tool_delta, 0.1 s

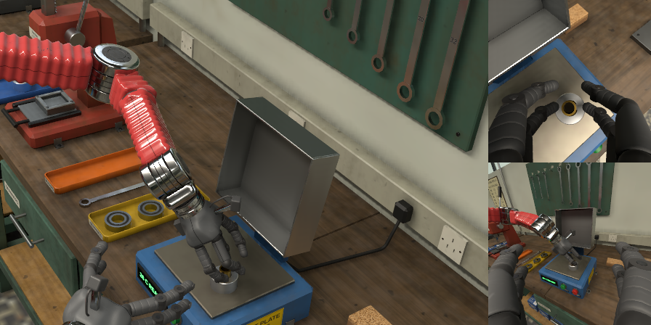R -93 774 825, 43 7 90, 90 6 -44, 126, tips 18 -74 147, 18 74 147, -18 74 147, -18 -74 147. L 52 969 1087, 56 83 -2, -9 4 -100, 31, tips 18 23 147, 18 -24 147, -18 -24 147, -18 28 148. Camera 1124, 4 56 83, 100 -8 0

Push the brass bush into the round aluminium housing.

R500500500 L500500493498515498500i500500500m500500500r500495499
